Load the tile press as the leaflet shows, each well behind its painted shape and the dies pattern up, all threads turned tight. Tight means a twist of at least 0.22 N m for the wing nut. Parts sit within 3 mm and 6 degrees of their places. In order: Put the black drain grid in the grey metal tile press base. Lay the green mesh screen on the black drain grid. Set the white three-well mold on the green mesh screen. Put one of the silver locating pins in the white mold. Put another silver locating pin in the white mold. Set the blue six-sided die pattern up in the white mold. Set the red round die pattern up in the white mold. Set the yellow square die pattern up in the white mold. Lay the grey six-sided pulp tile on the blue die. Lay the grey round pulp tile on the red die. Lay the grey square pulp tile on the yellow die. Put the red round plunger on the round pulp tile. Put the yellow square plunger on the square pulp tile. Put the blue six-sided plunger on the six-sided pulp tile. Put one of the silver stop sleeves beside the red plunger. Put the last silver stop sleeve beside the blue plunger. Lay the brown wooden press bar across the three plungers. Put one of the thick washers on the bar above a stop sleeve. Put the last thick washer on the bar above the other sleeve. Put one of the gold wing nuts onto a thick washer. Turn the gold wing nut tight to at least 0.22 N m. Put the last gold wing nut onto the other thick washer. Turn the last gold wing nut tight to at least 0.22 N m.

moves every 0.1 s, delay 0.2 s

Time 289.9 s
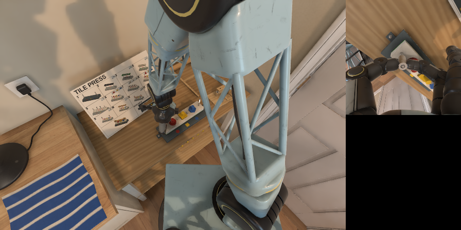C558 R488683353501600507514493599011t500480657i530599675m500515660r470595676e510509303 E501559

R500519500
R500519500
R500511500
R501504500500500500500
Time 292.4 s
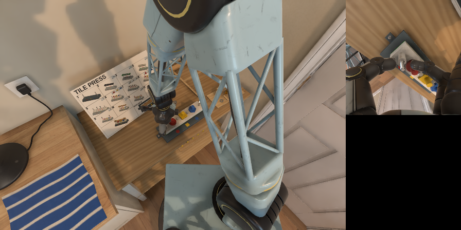C558 R488681353501600507514493599028t500473658i530622659m500524660r470625657e511508301 E501559

R538472531
R548491539
R550502541
R551508540
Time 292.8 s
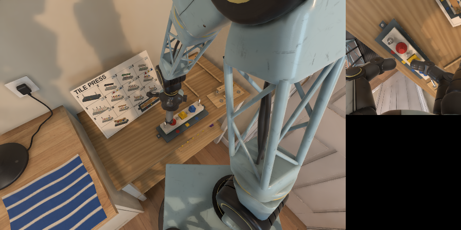C558 R498668362500600507514493599028t500473658i530624657m500524660r470625657e522503296 E501559

R551510541500499499500e507510531
R550510540501497499500e507511531
R548510538501495500500e512512532
R544508534501489500500e520510530
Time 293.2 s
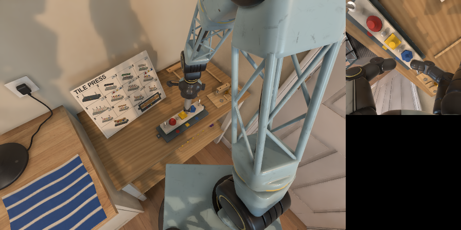C558 R519671379501600506513494599028t500473658i530625657m500524660r470625657e527506308 E501559

R539507531500483500500
R534506527500479500500
R533507527501476500500
R534507526501474500500
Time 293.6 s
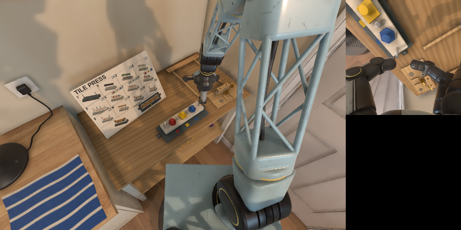C558 R536675393499600506495494600028t500473658i530625657m500524660r470625657e534511320 E501559

R534507527501473500500
R535511528500472500500
R537515530500470500500
R536521529500471501500
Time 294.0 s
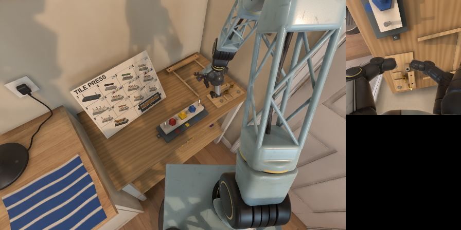C558 R549678404497600506459493591028t500473658i530625657m500524660r470625657e546515330 E501559

R530528524500474501500
R522531517501479500500
R511527509501487500500
R504518503501494500500
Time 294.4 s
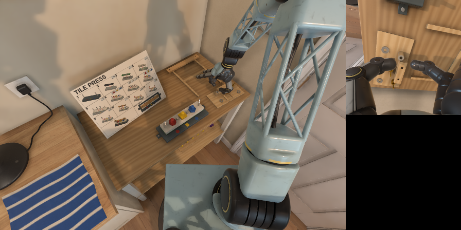C558 R562687415495600504427494568028t500473658i530625657m500524660r470625657e561524342 E501559

hold
hold
hold
hold
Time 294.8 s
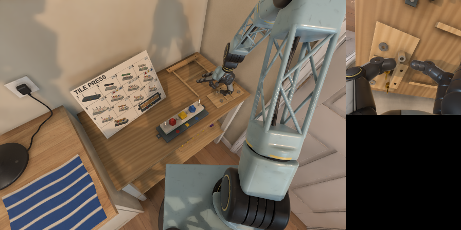C558 R564694416495600504421493561028t500473658i530625657m500524660r470625657e566530347 E501559

R500501500
R500502500
R501504500500500499500
R501506501
R500506500
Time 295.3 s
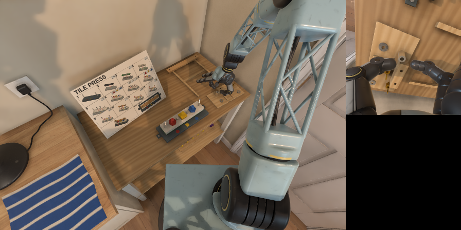C558 R564694416495600504421493562028t500473658i530625657m500524660r470625657e565530348 E501559

R499506500
R500506500
R500506500
R500506500
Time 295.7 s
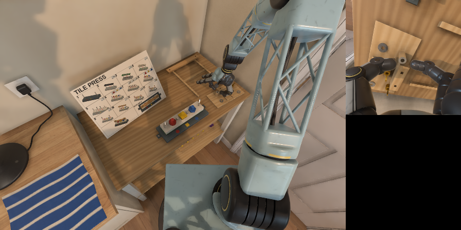C558 R564696416495600504421494562028t500473658i530625657m500524660r470625657e565531349 E501559

R500506499
R500506500
R500506500
R500506500
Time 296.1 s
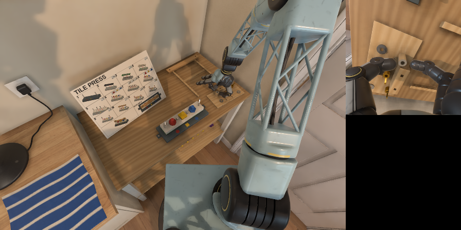C558 R564699416495600504421494562028t500473658i530625657m500524660r470625657e565533351 E501559

R500506500
R500503500
hold
hold
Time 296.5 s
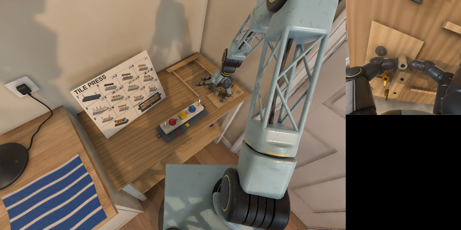C558 R564701416495600504421494562028t500473658i530625657m500524660r470625657e566534352 E501559

hold
hold
Rt500504499m500496500
Rt500505499m500495500
Rt500505500
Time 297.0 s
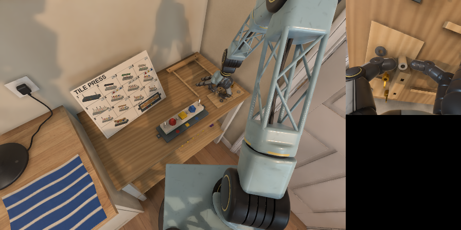C558 R564702416495600504421494562028t500473658i530625657m500524660r470625657e566534352 E501559

Rm500495500
Rt500503500m500495500
Rt500503500m500495500
Rt500500499m500499500
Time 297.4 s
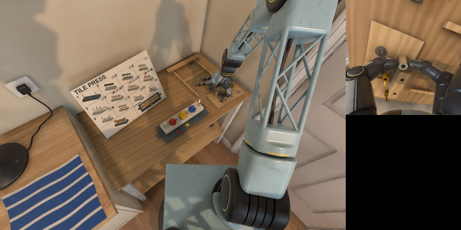C558 R564702416495600504421494562017t500478658i530625657m500519660r470625657e566534352 E501559

Rt500501498i500499501m500497498r500499501
Rt500503497i500494505m500494496r500496504
Rt500505497i500493506m500491495r500491507
R500493500i500493506r500491507
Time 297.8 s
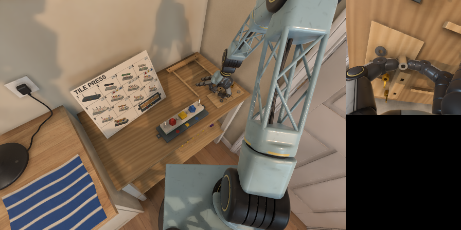C558 R564702416495600504421494562015t500479657i530624657m500517660r470624658e566534352 E501559

R500482500t500505499i500492506m500492497r500492506
R494470495i500492506r500492506
R485462487i500492506m500492497r500492505
R473462477t500506498i500492505m500491496r500492505
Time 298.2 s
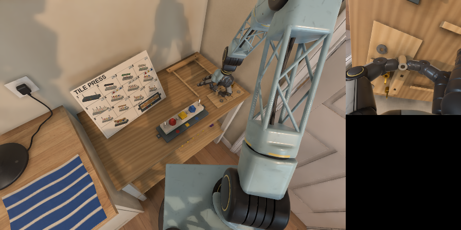C558 R564697416496600504421494562012t500480657i530615665m500515659r470614665e565533350 E501559

R462468468i500493504r500492505
R456473463i500496502r500492505
R455471462i500495503r500493504
R460470465i500494503r500496502
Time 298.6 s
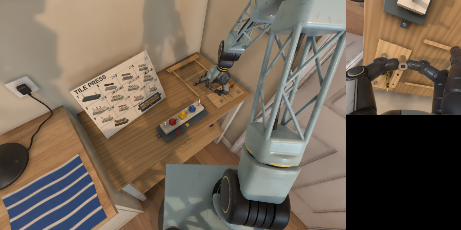C558 R552683406495600505421494562012t500480657i530605671m500515659r470604672e559521338 E501559

R466471470
R474482478r500498501
R483494486i500496501r500498501
R492503493
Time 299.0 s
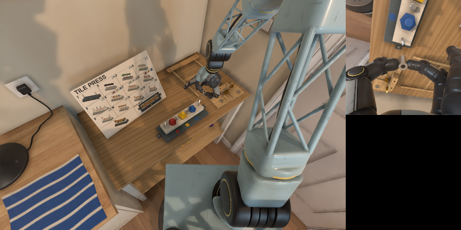C558 R537672392496600505421494561012t500480658i530599674m500515659r470599675e550510322 E501559

Ri500496501
R500501500499499501500
hold
R500500500
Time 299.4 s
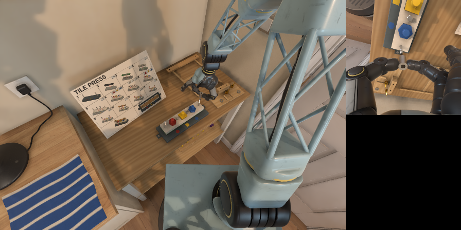C558 R534672389496600504421494561012t500480658i530595676m500515659r470597676e548509319 E501559

hold
R499501498
R500504497
R499505496501500499500
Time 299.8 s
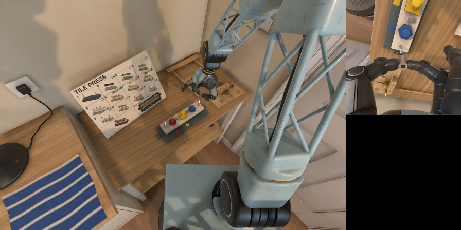C558 R534672389495600503421494561012t500480658i530594676m500515659r470597676e549509320 E501559

R499505497
R499504498
R501504499
R501504500
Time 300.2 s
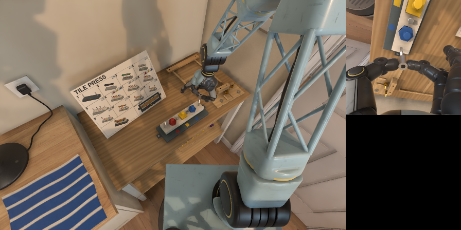C558 R533674388496600504421494561012t500480658i530594676m500515659r470597676e548509320 E501559

R500504500
R500504500
R500503500
hold
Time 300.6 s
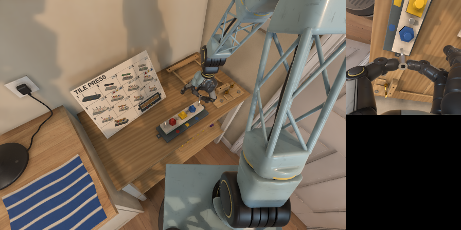C558 R533675388496600504421494561012t500480658i530594676m500515659r470597676e548510321 E501559

hold
hold
R500507500
R500513500
R500515500
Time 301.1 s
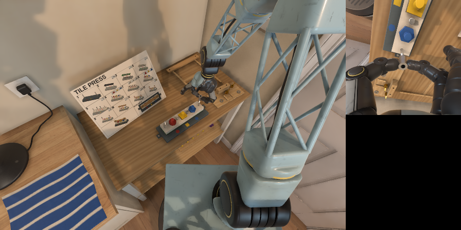C558 R533676388496600504421494561012t500480658i530594676m500515659r470597676e548510322 E501559

R500511500
R501506500
R501504501
R500502501
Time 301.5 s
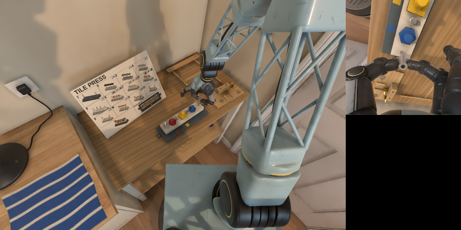C558 R533681388496600504421494561012t500480658i530594676m500515659r470597676e548513326 E501559

R498501500
R499500498
R501500498
R502500500e498500499
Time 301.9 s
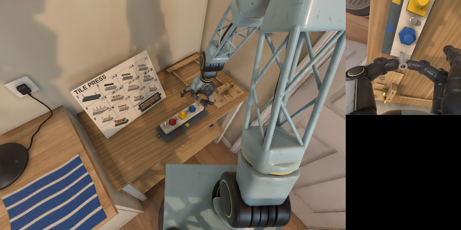C558 R533682388496600504421494561012t500480658i530594676m500515659r470597676e547513327 E501559

R501500502
R500501501
R499502499
R499502499
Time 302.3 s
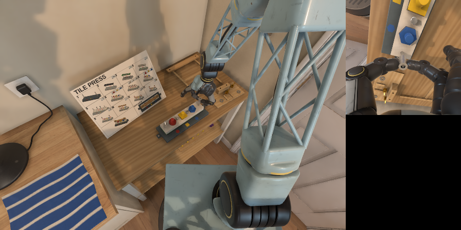C558 R534682388496600504421494561012t500480658i530594676m500515660r470597676e547513327 E501559

hold
hold
R501500500
hold
R500505500
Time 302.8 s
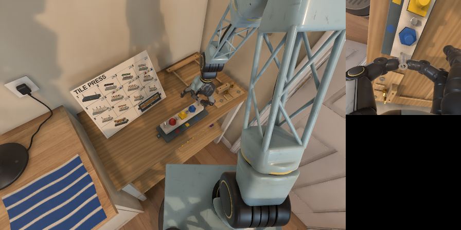C558 R533683388496600504421494561012t500480658i530594676m500515660r470597676e547514328 E501559

R500515500
R500519500
R500515500
R500507499
R500503499
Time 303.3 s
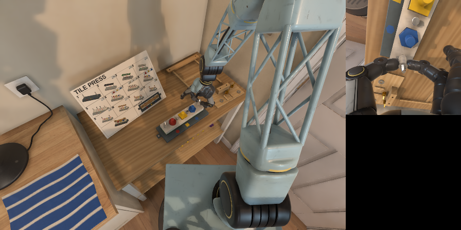C558 R534688388496600504421494561012t500480658i530594676m500515660r470597676e547516332 E501559

hold
hold
hold
Rt500502501m500494499r500499500
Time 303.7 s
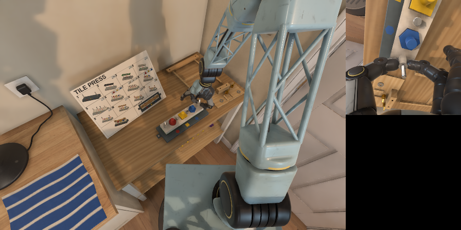C558 R533690388496600504421494561012t500480658i530594676m500515660r470597676e546517333 E501559

Rt500488513i500499501m500510513r500497501
Rt500461522i500498501m500540522r500496501
Rt500440519i500497502m500560520r500495502
Rt500438508m500554509
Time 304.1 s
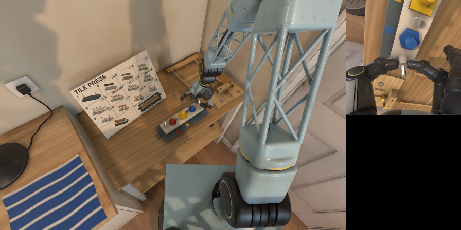C558 R533689388496600504421494561015t500478661i530594676m500516663r470596676e546517333 E501559

Rt500448502i500498501m500537497
Rm500520495
Rt500491497m500512496
Rt500496499
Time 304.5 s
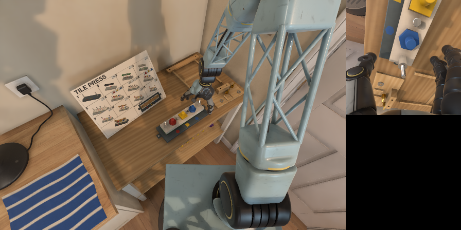C558 R533690388496600504421495561137t500418680i530591678m500578682r470591678e546518333 E501559

R500494501t500503499i500496500m500498499r500496500
R500482500t500509499i500493500m500493499r500492500
R499467503500501500500t500509499i500490500m500490500r500490500
R498453509500502500500t500508499i500490500m500490500r500490500
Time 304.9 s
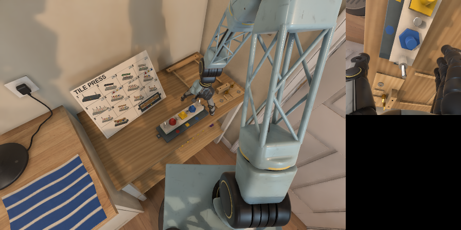C558 R533689388496600504421494561152t500411677i530589678m500589679r470590678e546517333 E501559

R496457524500503500500t500507500i500490500m500490500r500490500
R493474543500504500500t500506500i500490500m500489500r500490500
R491499558499504500500t500505500i500489500m500489500r500489500
R490518563499505500500t500505500i500489500m500489500r500489500
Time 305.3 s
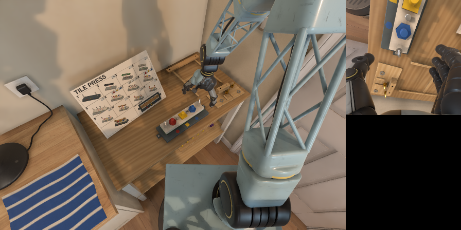C558 R533673392496600505422493563130t500422676i530576678m500576679r470577678e547510322 E501559

R490526561500505501500t500506500i500489500m500489500r500489500
R490527560501505501500t500507500i500489500m500489500r500489500
R490525562501505500500t500508499i500489500m500489500r500489500
R490522563502506500500t500509499i500490500m500496500r500490500e485539540
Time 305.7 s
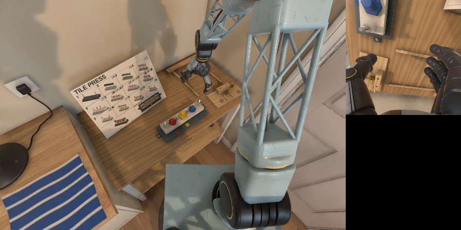C558 R528677416496600504427494568111t500428677i530563678m500562678r470563678e544521338 E501559

R489518564502506500500t500509500i500495500m500496500r500495500
R489514565502506500500t500510500i500497500m500497500r500497500
R489510566501505500500t500506500i500500499m500500499r500500499
R489507567501505500500t500501500i500497500m500498500r500497500
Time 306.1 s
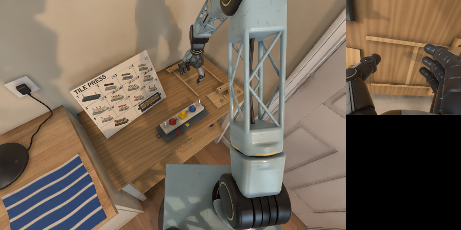C558 R524685441496600504432494573093t500437676i530552678m500554678r470552678e539537355 E501559

R490506563502504500500i500499500r500499500
R491506556502503501500t500502500
R493509542502502501500t500504500
R496512527
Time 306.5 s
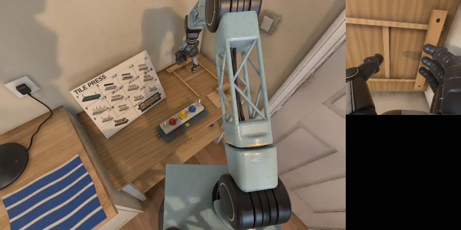C558 R519688467496600504437494578086t500442676i530550678m500552678r470550678e535555368 E501559

R497512513501501500500t500500499
Rt500503500i500498500m500497500r500498500
Rt500501500i500501500m500499500r500501500
Rt500502500i500501500m500501500r500501500
